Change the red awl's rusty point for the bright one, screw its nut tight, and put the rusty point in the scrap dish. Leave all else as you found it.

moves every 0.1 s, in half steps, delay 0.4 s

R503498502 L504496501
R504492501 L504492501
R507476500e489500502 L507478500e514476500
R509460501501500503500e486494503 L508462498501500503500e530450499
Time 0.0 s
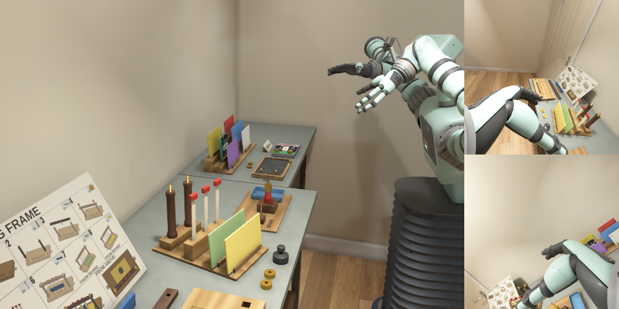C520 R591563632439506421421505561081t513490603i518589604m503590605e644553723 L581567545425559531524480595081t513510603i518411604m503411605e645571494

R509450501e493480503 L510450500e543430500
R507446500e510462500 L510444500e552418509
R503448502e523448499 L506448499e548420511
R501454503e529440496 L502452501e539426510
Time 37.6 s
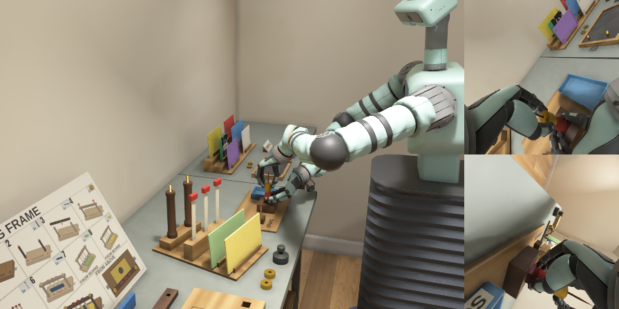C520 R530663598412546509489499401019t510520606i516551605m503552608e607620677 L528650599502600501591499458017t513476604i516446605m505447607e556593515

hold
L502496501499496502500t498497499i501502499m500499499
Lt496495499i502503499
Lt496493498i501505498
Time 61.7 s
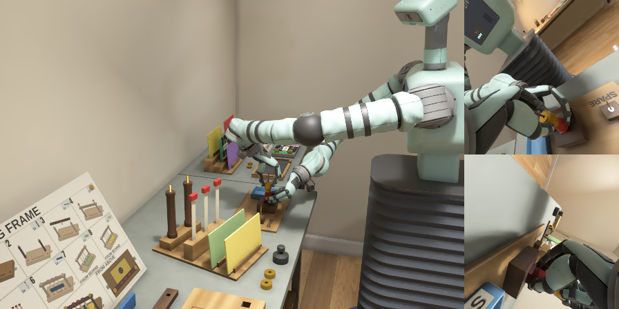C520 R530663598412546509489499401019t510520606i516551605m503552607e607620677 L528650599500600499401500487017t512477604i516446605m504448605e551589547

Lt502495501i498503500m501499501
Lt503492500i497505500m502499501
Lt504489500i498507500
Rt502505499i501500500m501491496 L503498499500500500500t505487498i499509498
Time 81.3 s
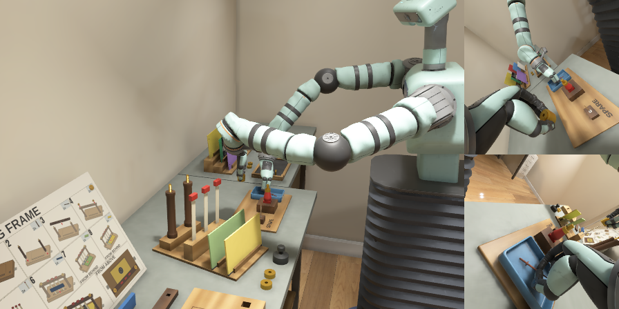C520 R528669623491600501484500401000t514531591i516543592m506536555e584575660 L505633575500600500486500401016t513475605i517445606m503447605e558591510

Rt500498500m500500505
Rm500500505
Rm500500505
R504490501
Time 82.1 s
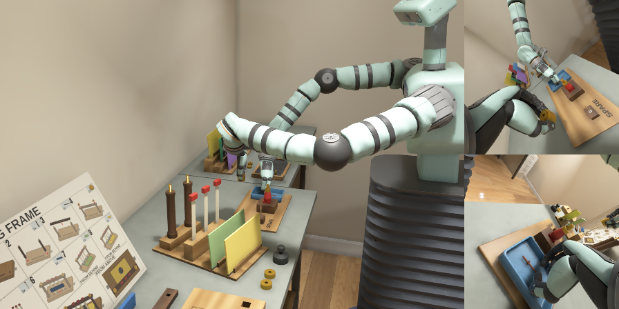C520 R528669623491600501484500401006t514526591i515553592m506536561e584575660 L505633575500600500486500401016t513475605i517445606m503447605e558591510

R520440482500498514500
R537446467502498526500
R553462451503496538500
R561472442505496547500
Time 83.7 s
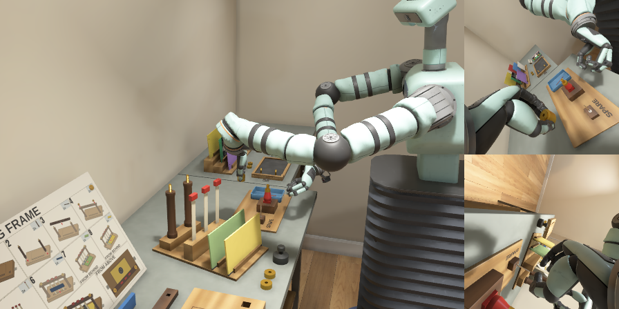C520 R540652583412548505494499400006t514526591i515553592m506536562e588589668 L505633575500600500486500401016t513475605i517445606m503447605e558591510

R469518496
R481510499
hold
hold
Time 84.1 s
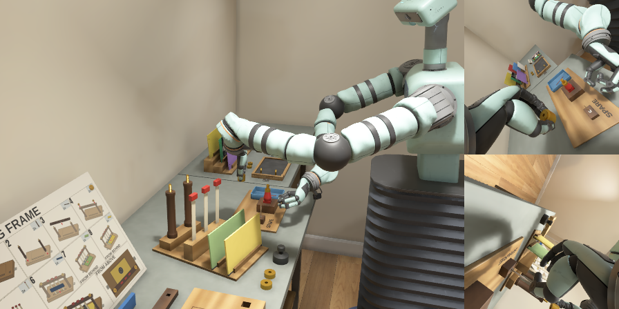C520 R532657576406534505495499400006t514526591i515553592m506536562e590599657 L505633575500600500486500401016t513475605i517445606m503447605e558591510

hold
hold
hold
R492500502
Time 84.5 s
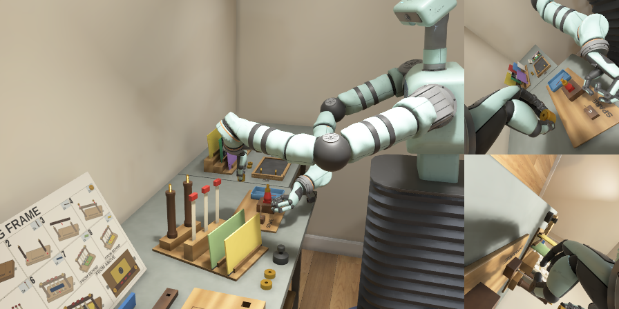C520 R528659575406535505495500400006t514526591i515553592m506536562e590601654 L505633575500600500486500401016t513475605i517445606m503447605e558591510

R481504504502498501500
R476508503
R474508502
R479504503
R484502502
R493500503
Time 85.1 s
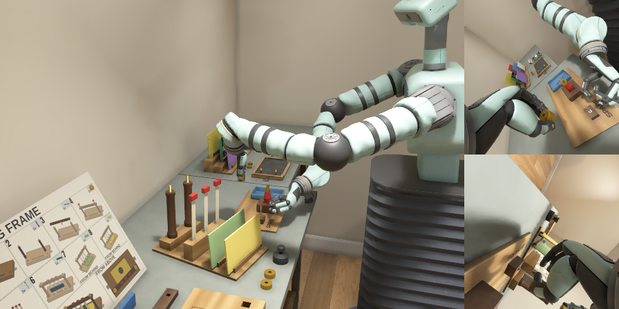C520 R526660576406534504495500400006t514526591i515553592m506536562e590601653 L505633575500600500486500401016t513475605i517445606m503447605e558591510

hold
R502496501
R502496501
Rt500502500i500497500
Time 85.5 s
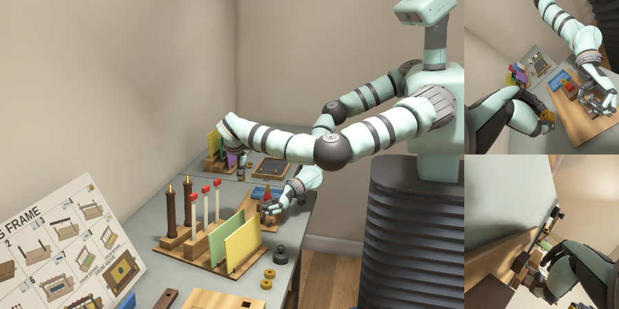C520 R520662576406534504496500400006t514526591i515553592m506536562e591603650 L505633575500600500486500401016t513475605i517445606m503447605e558591510

Rt500504500i500494500
Rt500504500i501494500
Rt500503500i501494500
Rt500502500i501494499
Rt500503500
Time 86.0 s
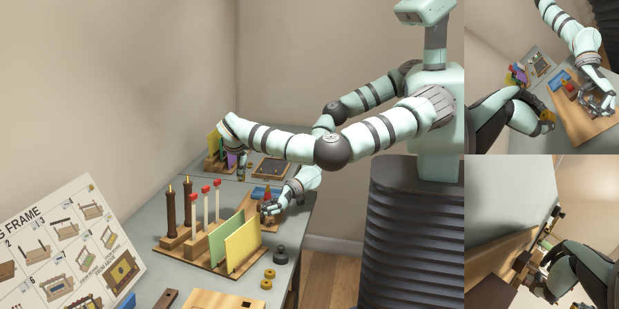C520 R520663576406534504496500400004t514527591i515552592m506536562e591603649 L505633575500600500486500401016t513475605i517445606m503447605e558591510

Rt500503500i500497499
Rt500504500
R503494502t500500499
R503488502t501502498i501497498m500500499
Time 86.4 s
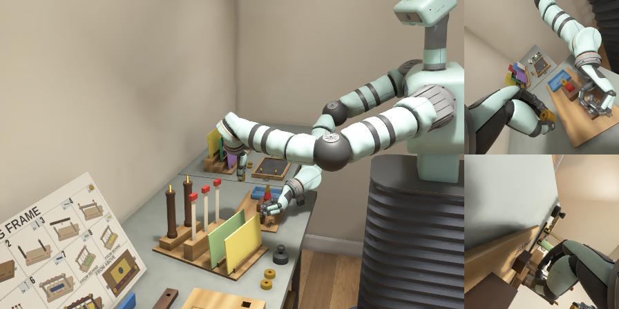C520 R520663576406534504496500400000t514531591i516544592m506536562e591603649 L505633575500600500486500401016t513475605i517445606m503447605e558591510

R502482501t501503497i501496497m500500497
R502476501i501496498
R503472502m500500497
R505462503t500504498m500500497
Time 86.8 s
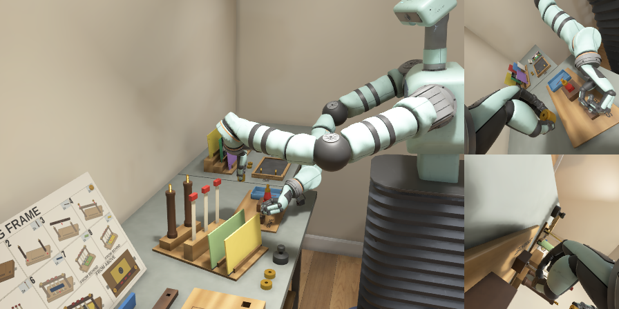C520 R520662576406534504496500400000t514532591i516543592m506536562e591603650 L505633575500600500486500401016t513475605i517445606m503447605e558591510

R504450508
R507432522m500500497
R512420535e483436549
R518426556e489438565
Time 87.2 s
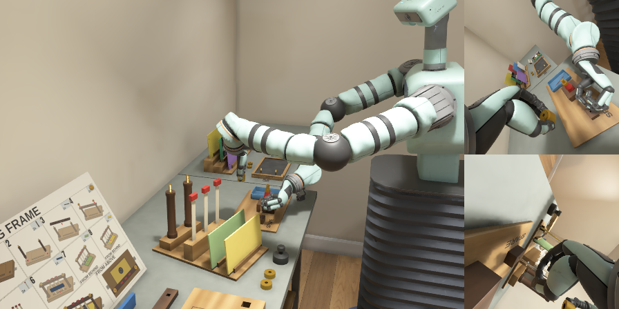C520 R520657576406534504496500400000t515532590i517543591m506536559e590600651 L505633575500600500486500401016t513475605i517445606m503447605e558591510

R522442571m500501499e500450578
R522468571e508470571
R519488564e512488557
R516502547e513502541
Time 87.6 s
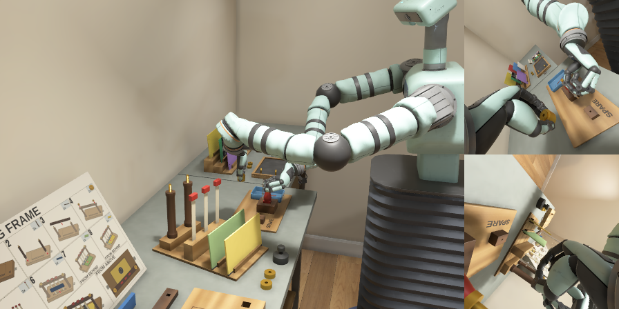C520 R522643582406534504496501400000t515532590i517543591m506536555e586589660 L505633575500600500486500401016t513475605i517445606m503447605e558591510

R510506531e510508524
R507504514e505506511
R504500505e501504503
Re500502500
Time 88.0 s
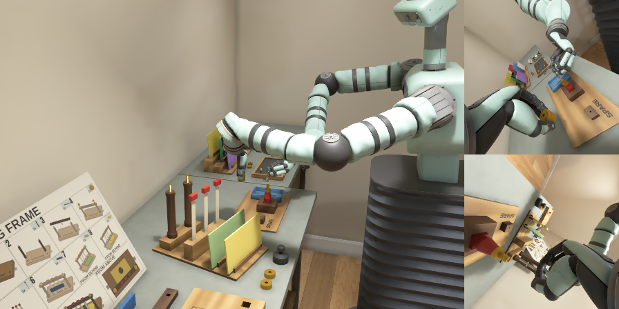C520 R526638596406534504496500400000t515532590i517543591m506537555e588581675 L505633575500600500486500401016t513475605i517445606m503447605e558591510

hold
hold
hold
R503500499499500502500
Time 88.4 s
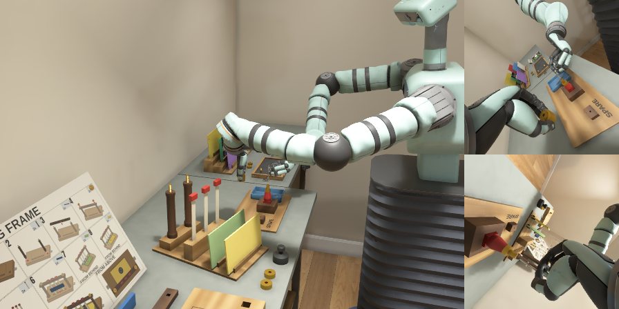C520 R527639599406534504496500400000t515532590i517543591m506537555e589582679 L505633575500600500486500401016t513475605i517445606m503447605e558591510

R503502499
R502502501501500503500
R502500501
R503500499
R503498499
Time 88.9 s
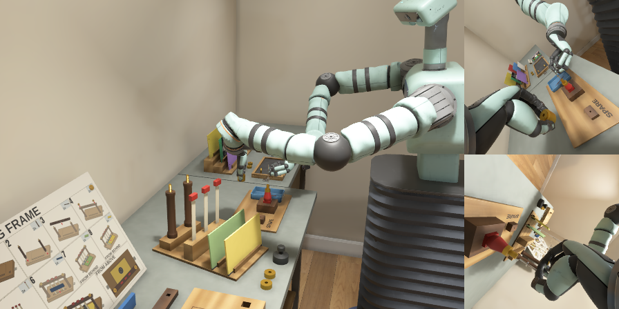C520 R527639599406534504496500400000t515532590i517543591m506537555e589582679 L505633575500600500486500401016t513475605i517445606m503447605e558591510

hold
hold
hold
R504498501
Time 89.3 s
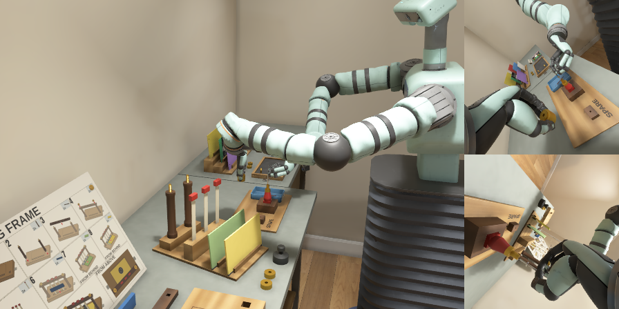C520 R526640599406533504496500400000t515532590i517543591m506537555e589584678 L505633575500600500486500401016t513475605i517445606m503447605e558591510

hold
R503500499
R503502499
R502502501
R503502502
R503504502
R502506501
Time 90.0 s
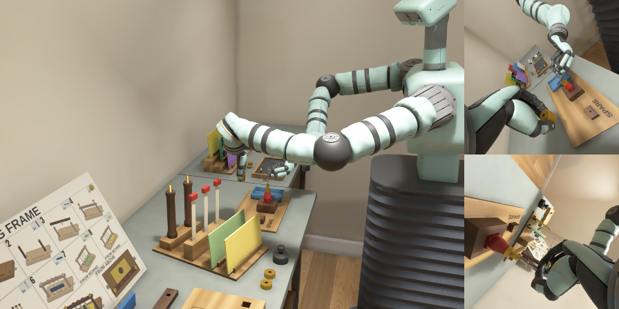C520 R527640598406533504496500400000t515532590i517543591m506537555e589584678 L505633575500600500486500401016t513475605i517445606m503447605e558591510

R502506501
R503506502
R503506502
R503504499
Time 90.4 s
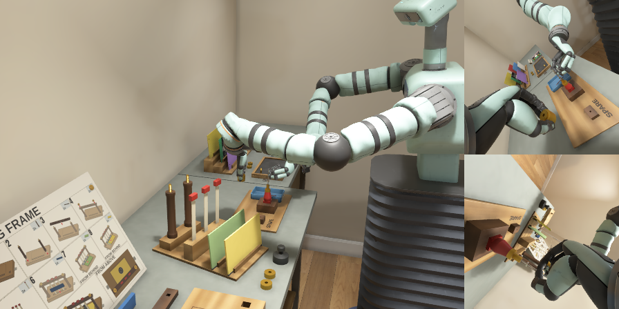C520 R527642598406533504496500400000t515532590i517543591m506537555e590585678 L505633575500600500486500401016t513475605i517445606m503447605e558591510

hold
hold
R503496502
hold
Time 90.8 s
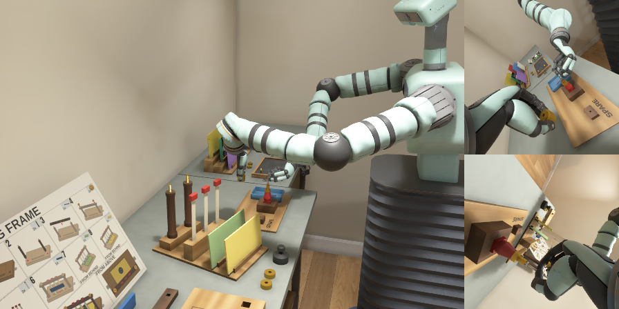C520 R527644598406533504496500400000t515532590i517543591m506537555e590587678 L505633575500600500486500401016t513475605i517445606m503447605e558591510

hold
hold
Rt500502499i500498499
Rt499500500i500499500
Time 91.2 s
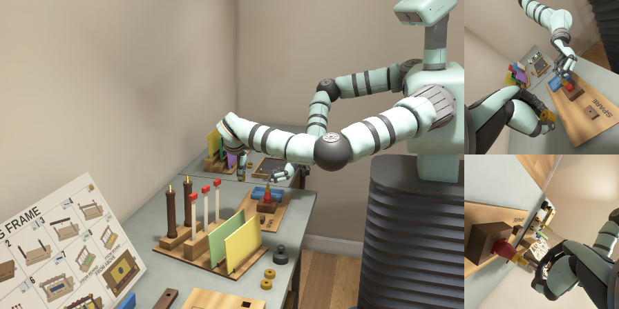C520 R527644598406533504496500400000t515532590i517543591m506537555e590588678 L505633575500600500486500401016t513475605i517445606m503447605e558591510

Rt500499500i500501500
Rt500498500i500502500
Rt500496500i499507500m500500502
Rt500492500i499510500m500499504
Rt500495500m500500505
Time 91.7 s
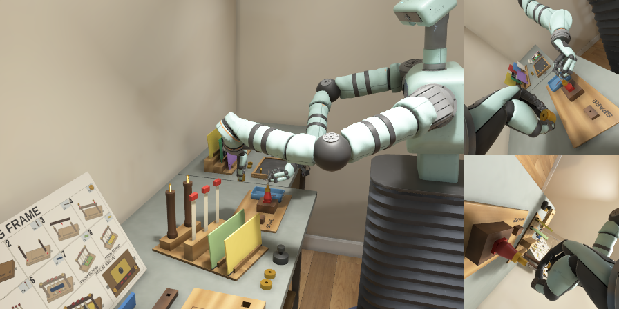C520 R527644598406533504496500400000t515531591i516543592m506537555e590588678 L505633575500600500486500401016t513475605i517445606m503447605e558591510

Ri499505500m500500505
hold
hold
R507496500m499500501 L505496503500496500500
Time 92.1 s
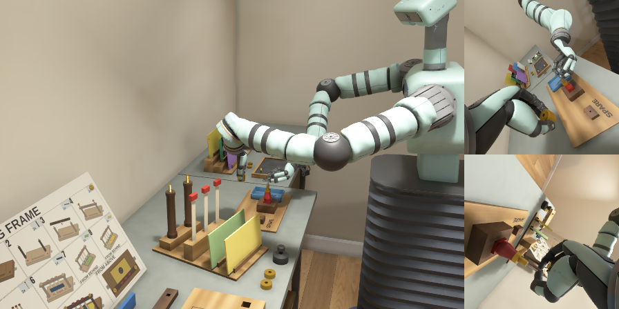C520 R527644598406533504496500400003t514527591i516549592m506537557e590588678 L505633575500600500486500401016t513475605i517445606m503447605e558591510

R516492501 L508494506500488500500
R529488500m500500501e499490504 L514492512500470500500
R540486501 L523490520500452500500
R550494498499502497500 L529488525500438500500
